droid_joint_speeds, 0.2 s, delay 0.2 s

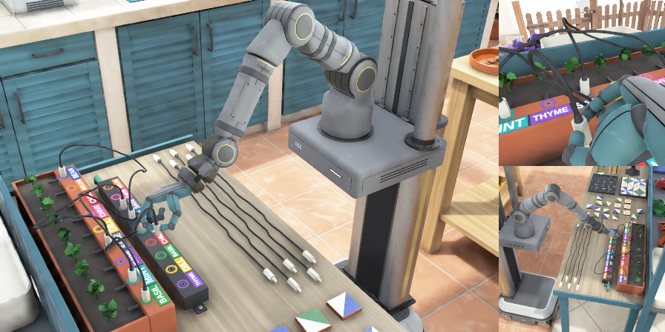R joints -3 44 9 99 18 -22 42, 653 124 104, 48 58 -66, 78 -63 1, 2, tips 14 29 90, 16 49 91, 6 38 53. Torso joints 574. Base. Camera 955 982 841, -44 -72 -54, -85 52 0

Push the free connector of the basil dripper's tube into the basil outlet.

[0.02, 0.07, 0.02, -0.03, -0.04, -0.04, 0.03, 1.00, -0.003, -0.043, 0.024, -0.008, 0.035, 0.024, 0.000, 0.000, -0.005, 0.000, 0.000, 0.000, 0.00]
